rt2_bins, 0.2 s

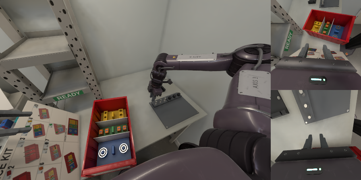R 463 -319 139, 1 6 -100, -98 20 1, 26. L 423 258 336, 22 -60 -77, -97 -7 -23, 50. Base. Head -24 45. Camera 129 -33 645, 64 -29 -71, -41 -91 0

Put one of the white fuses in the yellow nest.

0 133 97 115 129 128 123 195 128 128 128 128 128 128 140 128 128 128 128 128
